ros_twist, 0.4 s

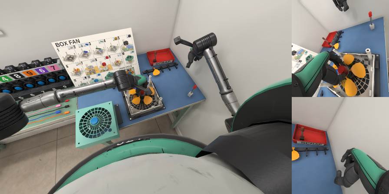R 483 -381 966, 1 0 -100, 79 -61 1, 18, tips 17 24 106, 17 70 108, 6 44 74, -10 40 66, -21 39 59. L 411 -86 899, -1 -1 -100, -73 68 0, 23, tips 14 -29 124, 24 -67 126, 6 -67 125, -10 -41 57, -21 -41 52. Base. Head -15 59. Camera 74 -18 1421, 48 -13 -86, -26 -97 1

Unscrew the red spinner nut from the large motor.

right_twist: {linear: {x: 0.000, y: 0.000, z: 0.000}, angular: {x: 0.00, y: 0.00, z: 0.00}}
right_gripper: {position: 0.018}
right_thumb: {thumb_x: 0.000, thumb_y: 0.000, thumb_z: 0.000}
right_index: {index_x: 0.000, index_y: 0.000, index_z: 0.000}
right_middle: {middle_x: 0.000, middle_y: 0.000, middle_z: 0.000}
right_ring: {ring_x: 0.000, ring_y: 0.000, ring_z: 0.000}
right_little: {little_x: 0.000, little_y: 0.000, little_z: 0.000}
left_twist: {linear: {x: 0.004, y: -0.009, z: 0.006}, angular: {x: 0.00, y: 0.00, z: 2.22}}
left_gripper: {position: 0.008}
left_thumb: {thumb_x: 0.000, thumb_y: 0.000, thumb_z: 0.000}
left_index: {index_x: 0.000, index_y: 0.000, index_z: 0.000}
left_middle: {middle_x: 0.000, middle_y: 0.000, middle_z: 0.000}
left_ring: {ring_x: 0.000, ring_y: 0.000, ring_z: 0.000}
left_little: {little_x: -0.002, little_y: -0.004, little_z: -0.004}
cmd_vel: {linear: {x: 0.000, y: 0.000}, angular: {z: 0.000}}
head: {pan: 0.00, tilt: 0.00}
